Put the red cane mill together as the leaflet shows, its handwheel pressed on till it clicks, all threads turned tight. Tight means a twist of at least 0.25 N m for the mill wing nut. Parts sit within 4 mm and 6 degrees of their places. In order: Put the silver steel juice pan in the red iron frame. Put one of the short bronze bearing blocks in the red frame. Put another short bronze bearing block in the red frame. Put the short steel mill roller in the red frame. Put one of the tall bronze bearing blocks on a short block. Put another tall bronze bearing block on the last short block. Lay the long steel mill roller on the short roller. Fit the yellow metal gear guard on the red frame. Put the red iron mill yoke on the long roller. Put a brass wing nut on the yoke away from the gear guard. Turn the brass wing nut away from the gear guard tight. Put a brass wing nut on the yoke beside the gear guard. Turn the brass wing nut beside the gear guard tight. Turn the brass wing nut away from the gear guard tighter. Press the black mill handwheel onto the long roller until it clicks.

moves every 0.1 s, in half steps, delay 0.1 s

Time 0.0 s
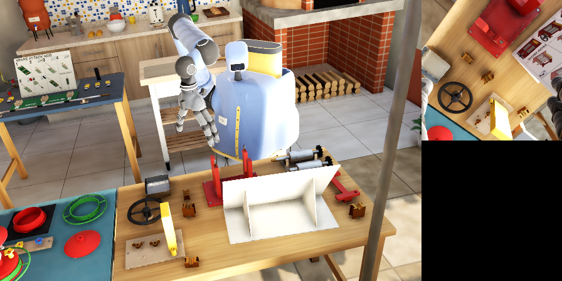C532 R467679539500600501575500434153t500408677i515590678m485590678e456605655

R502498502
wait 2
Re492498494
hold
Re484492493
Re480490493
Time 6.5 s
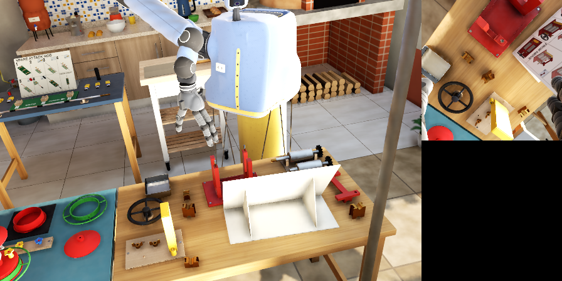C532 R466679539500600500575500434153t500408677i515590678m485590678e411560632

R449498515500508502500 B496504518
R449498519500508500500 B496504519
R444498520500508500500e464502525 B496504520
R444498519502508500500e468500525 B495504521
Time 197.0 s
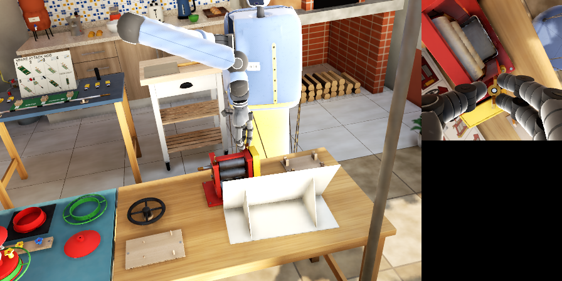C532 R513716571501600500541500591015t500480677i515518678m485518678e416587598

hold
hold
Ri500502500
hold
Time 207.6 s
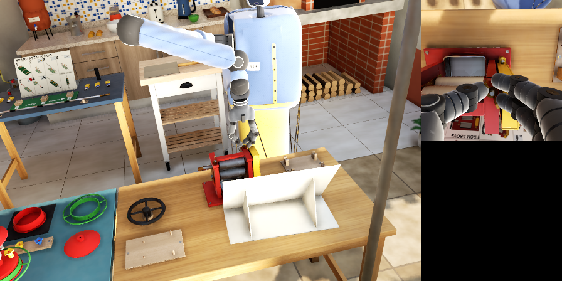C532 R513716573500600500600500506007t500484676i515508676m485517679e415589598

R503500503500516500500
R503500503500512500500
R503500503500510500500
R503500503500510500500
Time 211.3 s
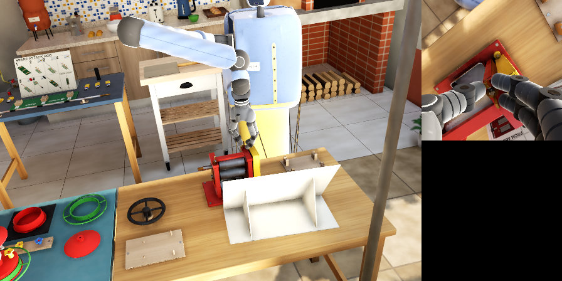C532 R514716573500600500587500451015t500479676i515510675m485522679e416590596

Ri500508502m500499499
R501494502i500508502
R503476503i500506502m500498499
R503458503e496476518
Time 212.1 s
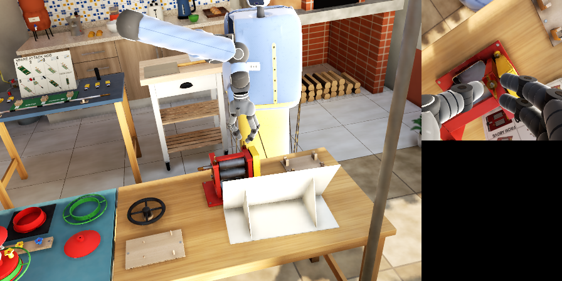C532 R514708573500600499593499463024t500476676i515522678m485522678e415585601

R495488498501464502500
R495490498500464500500
R492490496500462500500
R492492494500462500500
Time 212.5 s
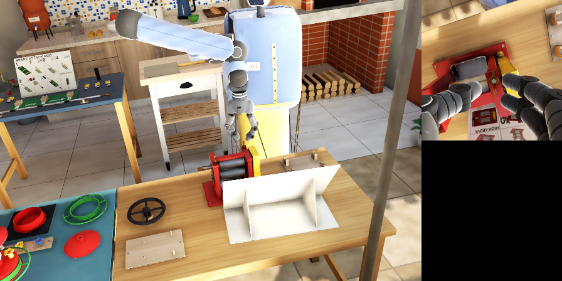C532 R512706572500600500599500490026t500475676i515523678m485523678e413584602

R491492493500462500500e491496512
R491492493498464501500
R489492493498464501500
R489494493501462502500
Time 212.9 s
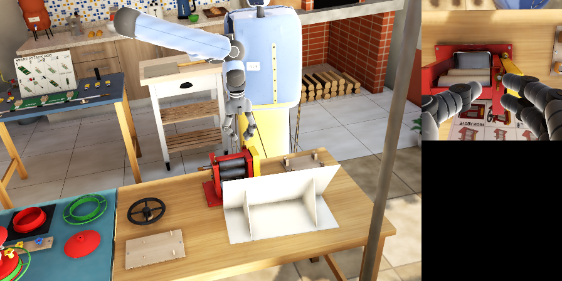C532 R509705570501600499598500517026t500475676i515523678m485523678e412583604

R488494491501462502500
R488494491500462500500e491498512
R488494491500464500500
R487494492498464501500
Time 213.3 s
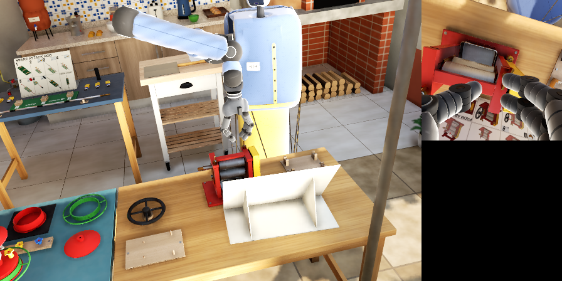C532 R506704568501600500590499544026t500475676i515523678m485523678e410582606

R488494491498462501500
R488496489500462500500
R486496490501462502500
R486496490501464502500e493496509
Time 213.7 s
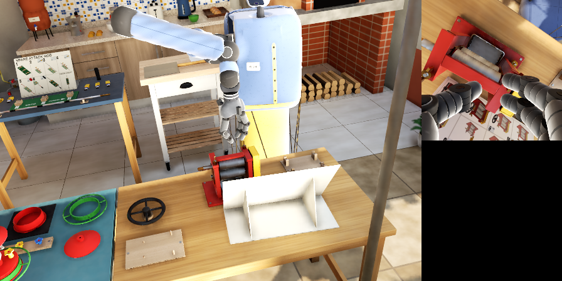C532 R503704565501600500574500567026t500475676i515523678m485523678e408583607

R486496490498464501500
R486496490498464501500
R485496488500462500500
R487498488500462500500
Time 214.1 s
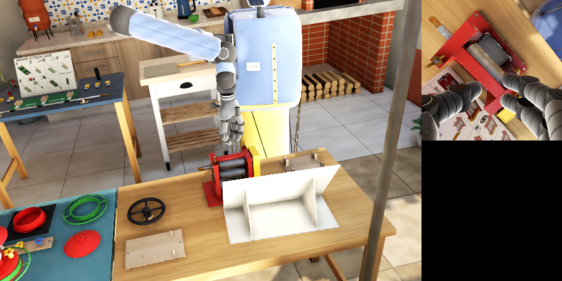C532 R500704563501600500553500585026t500475676i515523678m485523678e407582609

R487498488500464500500e494498506
R485498488499462503500
R486496490499462503500
R486498490500464500500
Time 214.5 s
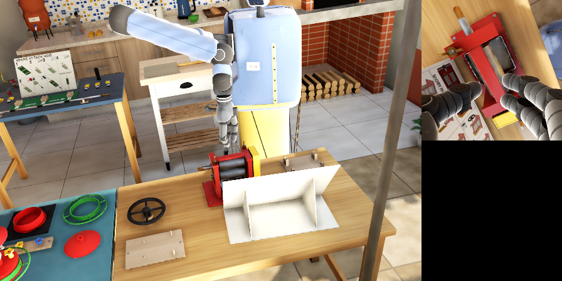C532 R496704560500600500527500596026t500475676i515523678m485523678e406581610

R485498488500464500500
R485498488498462501500
R487498488498462501500e498500505
R488498489500464500500e496498506
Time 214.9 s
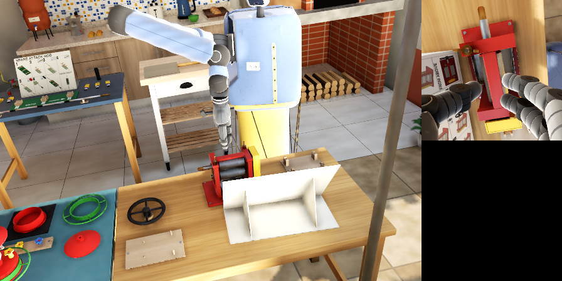C532 R492704557500600500500500600026t500475676i515523678m485523678e405581612

R488498489500464500500e496500506
R486500490498462501500
R486500490498462501500
R486498490501464502500
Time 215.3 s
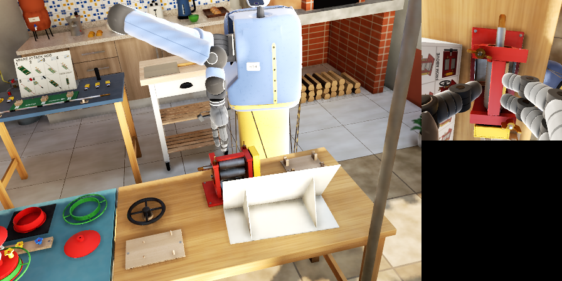C532 R489704554500600500472500596026t500475676i515523678m485523678e404581613

R487500488501464502500
R490500489500462500500
R488500491500462500500e496498506
R487500492498462501500e499496504
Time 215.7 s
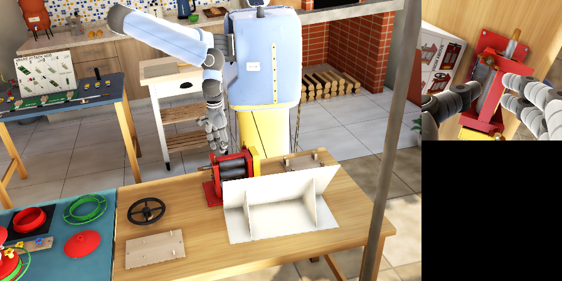C532 R486705552500600501447499585026t500475676i515523678m485523678e404581613

R490500491498464501500e499500503
R490502491500464500500e498502501
R490502491500462500500
R491502493500464500500
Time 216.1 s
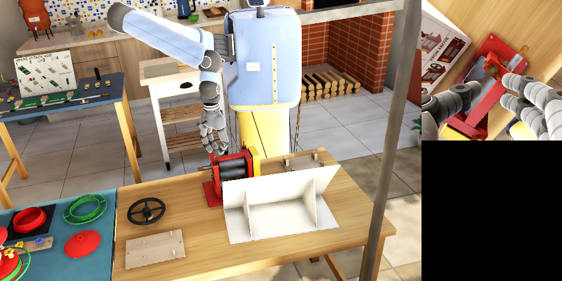C532 R483706549500600501426500567026t500475676i515523678m485523678e404580614

R495502498500478500500
hold
hold
hold
R499500498499484503500
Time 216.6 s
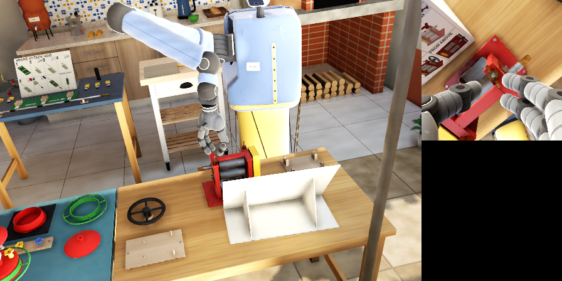C532 R482706548500600501420500560026t500475676i515523678m485523678e404580614

R496504495499470503500e492518494
R494504494500464500500e482534491
R494506496500464500500e482528496
R497506497500464500500
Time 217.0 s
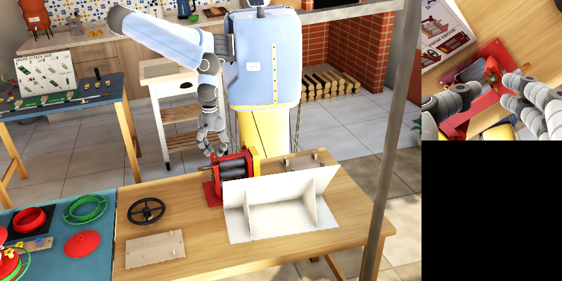C532 R481707547500600501409499541026t500475676i515523678m485523678e402584613

R502510499500470500500
R502516499500478500500
R503524501498486501500
R501526502
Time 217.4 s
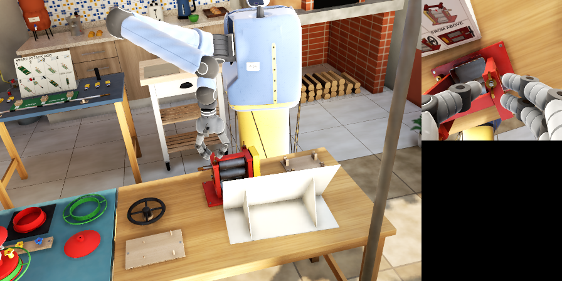C532 R481711546500600501403500523026t500475676i515523678m485523678e403586611

R501522502
R503512501500500500500
hold
hold
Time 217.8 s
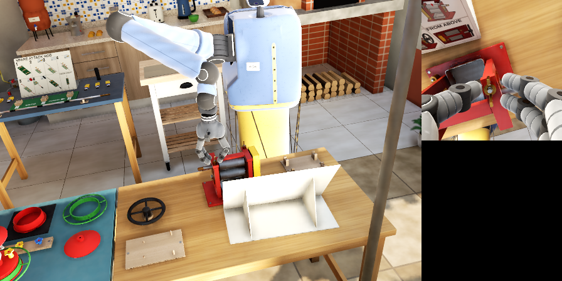C532 R480715546500600500402499521026t500475676i515523678m485523678e402588610

R503496503
hold
R504500499500502500500t500504499i500497499m500497499
R503502497t500503500i500497500m500497500
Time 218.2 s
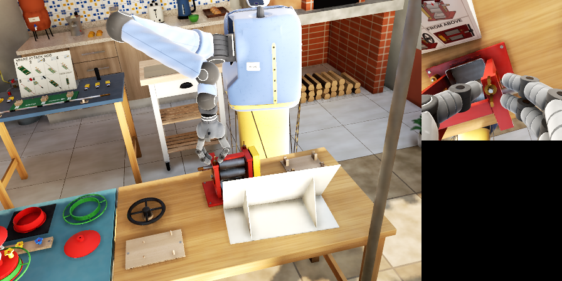C532 R481715546500600500402500522025t500476676i515523678m485523678e402588610

R504502499t500504500i500495500m500495500
Rt500504500
Rt500504500i500495500m500495500
Rt500504500i500495500m500495500
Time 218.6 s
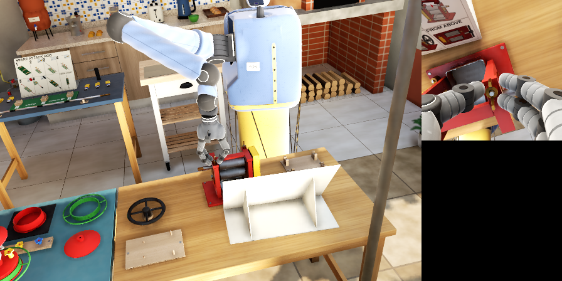C532 R481716546500600500402500522015t500481676i515518678m485518678e403588609

Rt500501500i500499500m500499500
Rt500509496i500493497m500493497
Rt500502500i500499500m500499500
Rt500504499i500496499m500496499
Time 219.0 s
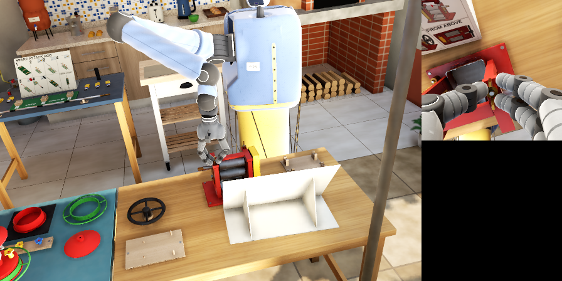C532 R481716546500600500402500522005t500486675i515512677m485514677e403588609

Rt500501500i500499500
hold
Ri500499500
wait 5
R503500501
hold
hold
R501498504500530500500e494506502
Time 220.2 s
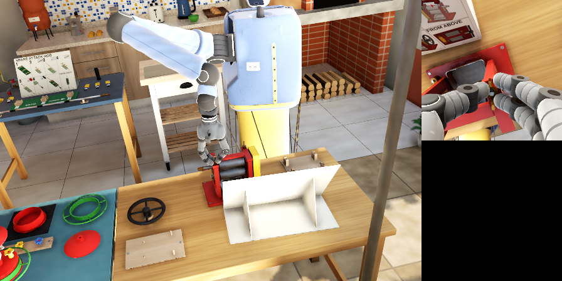C532 R481716546500600500402500522005t500486675i515511677m485514677e403588609

R499498504500558500500
R499498503498556501500t500502500m500496499
R501500502498540501500
R501500504500532500500t500505498i500498499m500492497
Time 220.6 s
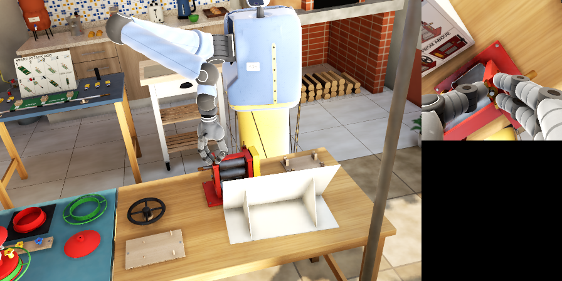C532 R480716546500600500416500554009t500483676i515511677m485517679e401590610

R501500504500530500500e496508499
R501502504500530500500t500508497i500497499m500490497
R501500504500530500500m500488496
R501500504500524500500t500509497i500497499m500487496
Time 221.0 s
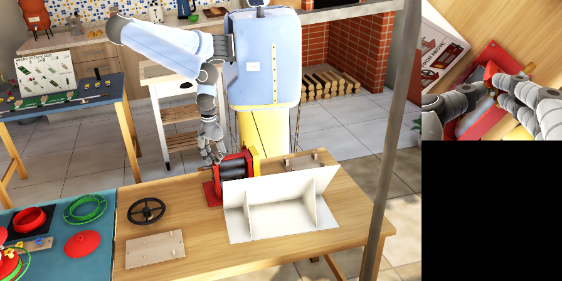C532 R480716546500600500428500570009t500483676i515509676m485519679e401590610

R501500504500518500500t500510496m500486495
R501500504500514500500t500511496i500498499
R501500504500512500500i500498499
R503500503500512500500t500512495i500498499m500485495
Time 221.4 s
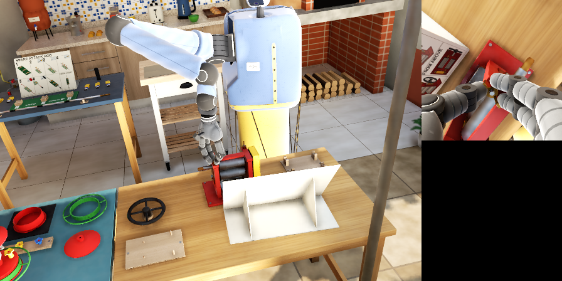C532 R480716546500600500435500576008t500483676i515506675m485519679e400591610

R501500504500514500500
R501500504500514500500t500513494i500498499m500484494
R501500504500514500500t500514494i500498499
R501500504500514500500
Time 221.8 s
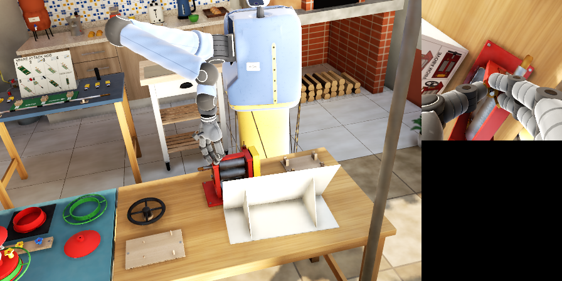C532 R480716546500600500440500580006t500483676i515504674m485519679e400592610

R501500504500514500500m500483494
R501500504500514500500i500499500
R502500506500512500500e496502501
R502500506500512500500
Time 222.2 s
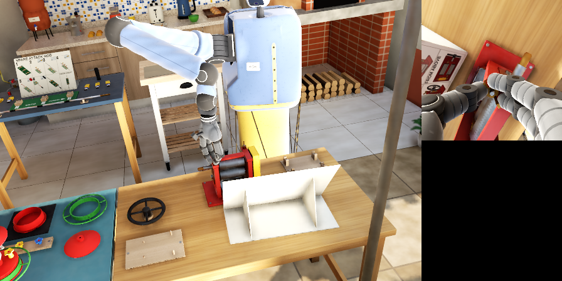C532 R480716546500600500446500584006t500483676i515503674m485519679e400592610

R501500504500514500500
R501500504500514500500
R502500506500514500500
R502500506500514500500
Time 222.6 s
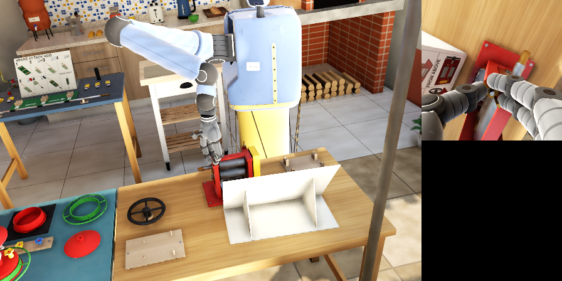C532 R480716546500600500451500587006t500483676i515503674m485519679e400592610

R501500504500514500500
R501500504500514500500t500513495i500501500m500484494
R502500506500514500500
R502500506500514500500
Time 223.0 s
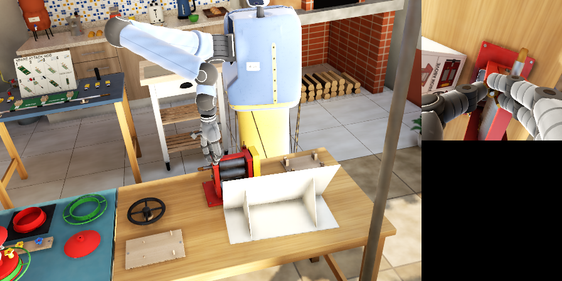C532 R480716547500600500458500591006t500483676i515504674m485519679e399592610

R501500504500514500500
R501500504500514500500
R503498501500500500500
hold
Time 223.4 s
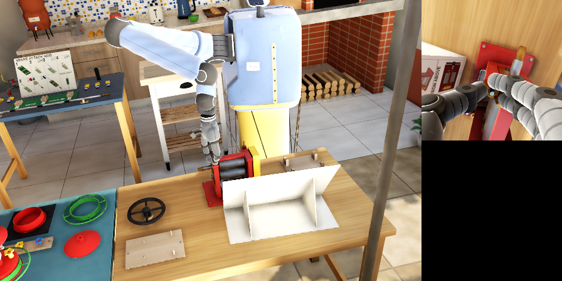C532 R480716546500600500460500592006t500483676i515504674m485519679e399593610

hold
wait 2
R501496504500502500500t500512495
R503498503500488500500t500506498m500492498
R503498501498476501500t500500499m500501500
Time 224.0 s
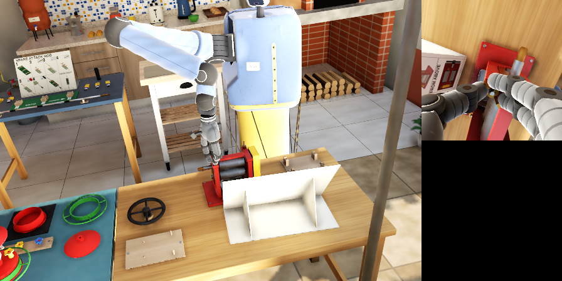C532 R480716546500600500458500591005t500484676i515504674m485519679e399593610

R503496501498482501500t500498500i500502500m500502500
R503496503500494500500t500496500i500503500m500504500
Rt500496500i500505500m500505500
R503498501i500505501m500502500
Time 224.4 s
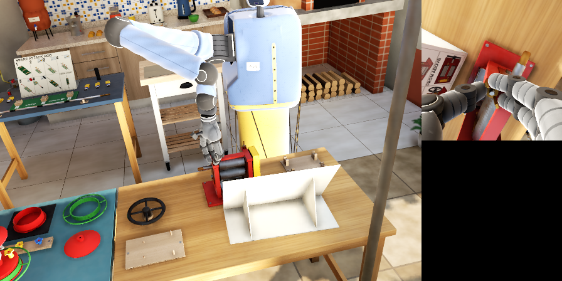C532 R480716547500600500448500585010t500481676i515506674m485521679e399592610

R503494501i500509503m500499500
R503476501i500510503
R501458502t500499501i500509503e500480513
R494462500500506500500i500506502
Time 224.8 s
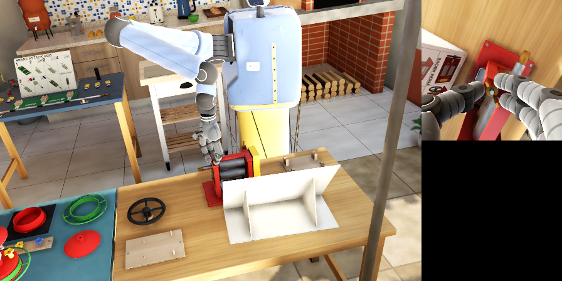C532 R480713546500600500448500585017t500479676i515515676m485521679e399590611

R484478497500514500500t500495500i500508501m500503499
R458496489500526500500t500487500i500514501m500512500
R435506485500534500500t500481500i500521500m500519500
R419514482500538500500t500484500e461528528
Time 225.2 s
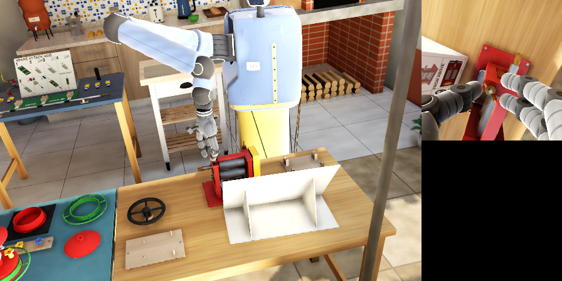C532 R474710545500600500460500592034t500471677i515527678m485527678e395592616

R413520482500538500500i500510500e463528528
R409524481499540503500e461532528
R405526482499540503500e461536528
R402530481501538502500e464538525
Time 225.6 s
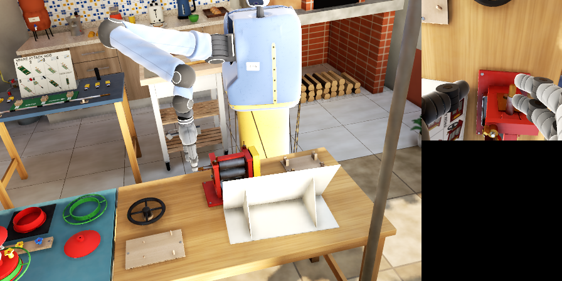C532 R454715540500600500488500599060t500458677i515540678m485540679e387598622

R398534481500538500500e466538525
R398536481498538501500
R400536482499538503500
R405538482499538503500
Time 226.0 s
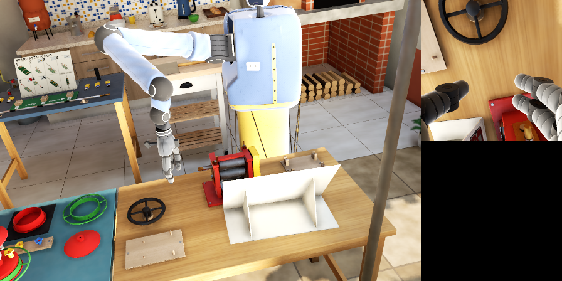C532 R432722535501600500516500599060t500458677i515540678m485540679e380605627

R407540482499538503500e482532510
R412542484499538503500
R419544486499538503500
R435542489499534503500
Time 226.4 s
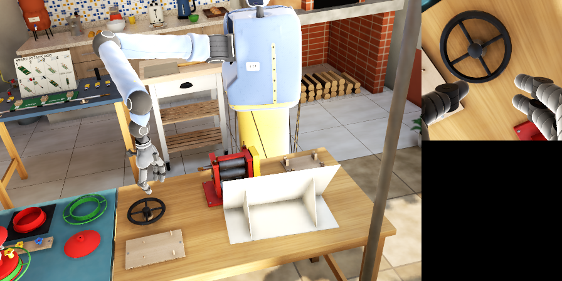C532 R412732531501600501543499590060t500458677i515540678m485540679e376612629

R454536491498526501500
R477524495498516501500
R493514498499508503500
R500504500
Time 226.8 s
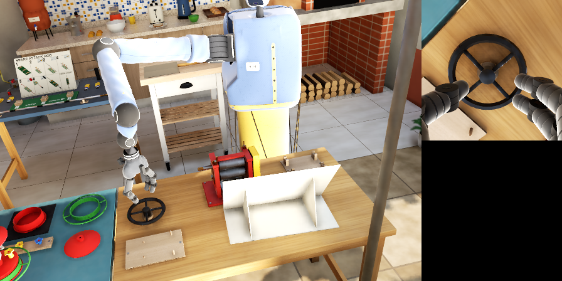C532 R403740530501600500558499582060t500458677i515540678m485540679e375617629

hold
hold
hold
hold
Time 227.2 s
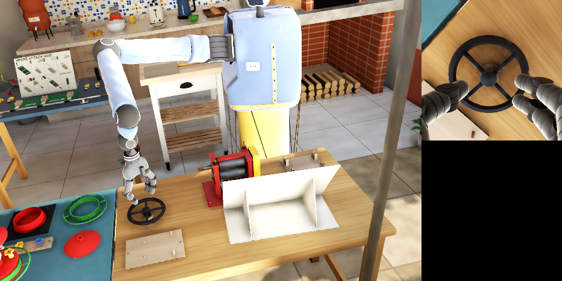C532 R403740529500600500558500581060t500458677i515540678m485540679e375617629

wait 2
R503494501
hold
R503496501
hold
Ri500501500m500501500
Rt500488502i500512501m500512501
Rt500462500i500538499m500537499
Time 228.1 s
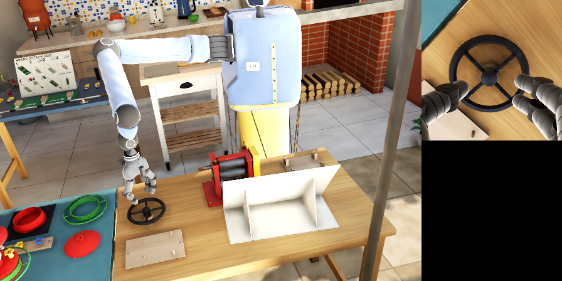C532 R403740529500600500558500581061t500458677i515541678m485541679e375617629

Rt500439490i500559492m500559492
Rt500440481i500557486m500559485
Rt500458480i500541484m500542483
Ri500525486m500524486
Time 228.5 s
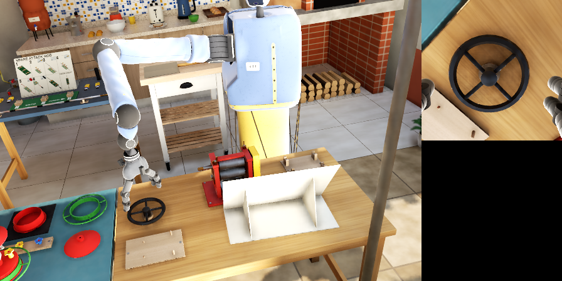C532 R403740529500600500558500581153t500395666i515601671m485602671e375617629

hold
Rt500495496
Rt500499498
R503498501t500507506i500495502m500495502
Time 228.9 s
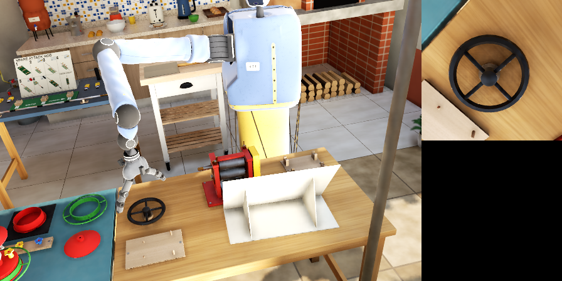C532 R403740529500600500558500581153t500381657i515618660m485618660e375617629

R504510499t500514512i500487509m500487509
R504524494i500487509m500487509e502526487
R504546494500498500500t500503501i500498501m500498501e498548484
R502562495t500513507i500489506m500489506e500546483
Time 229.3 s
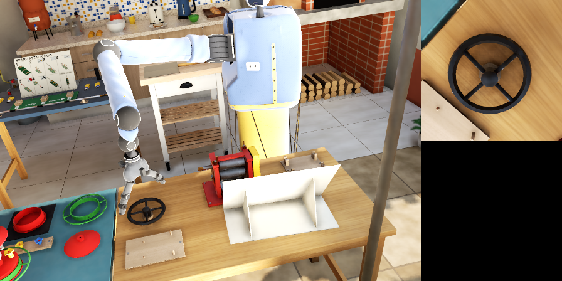C532 R404744528500600500558500581153t500393667i515607668m485606668e375621627

R503560497498498501500t500510507i500491506m500492506
R504546499t500508506i500488508m500489508
R503532501t500508505i500491506m500490506
R501520504t500504502i500496502m500494503e497528497
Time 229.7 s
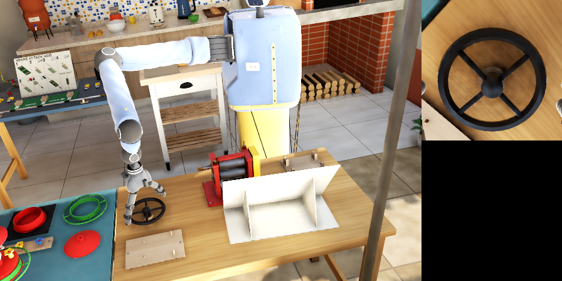C532 R404756527500600500557500582153t500402673i515598674m485598674e376627624

R501510504i500496502m500495503
Rt500501501i500497502
Rt500501501i500498502
Rt500503501i500497502m500494501
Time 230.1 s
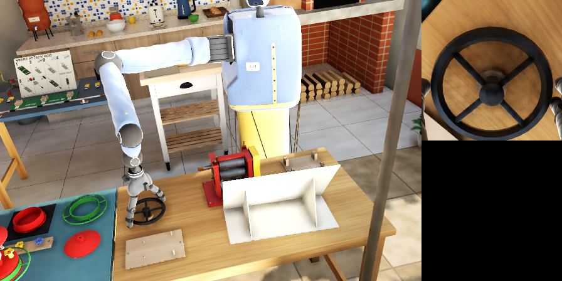C532 R404759527500600500557500582153t500406676i515593677m485592677e375629624

R503496501t500505501i500495501m500494500
Rt500505500i500494500m500499500
Rt500499500i500497500m500501500
Rt500514505i500490504m500487504
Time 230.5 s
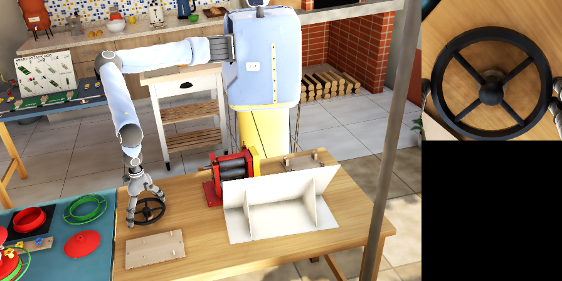C532 R404759527500600500557501582153t500409676i515589677m485590677e375629624

Rt500528508i500480507m500475506
Rt500539508i500470508m500469507
hold
Rt500539507m500470506
hold
Ri500471507
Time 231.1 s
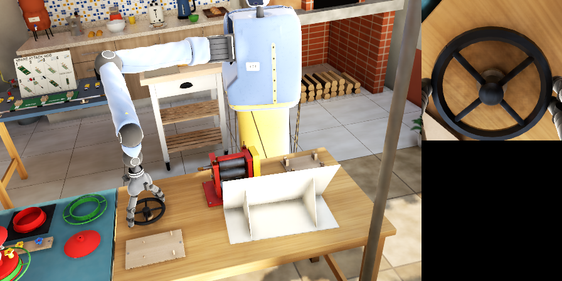C532 R404759527500600500557501582153t500411677i515588678m485588678e375629624

R503492501
R503464501
R503434501501500496500
R504422505502500487500
R505430509504500475500
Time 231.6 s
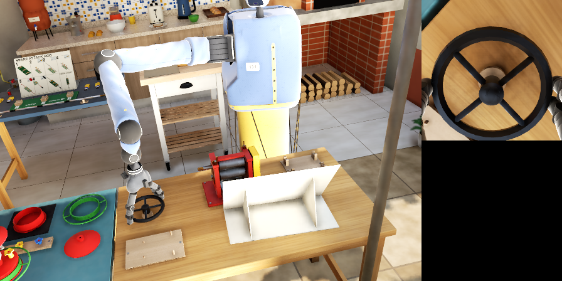C532 R404751527502600500557499582153t500411677i515588678m485588678e374626628

R510444511506500468500
R519456517507500466500
R528466520506500464500
R533468522506500464500e491514512
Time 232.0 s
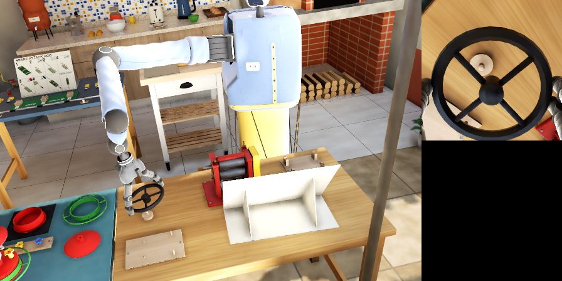C532 R407741530524597504555483582153t500411677i515588678m485588678e371627633

R536472523506500464500e491514512
R541476526508500461500e494520506
R541480526508500461500e491526510
R543482525506502464500e489530512
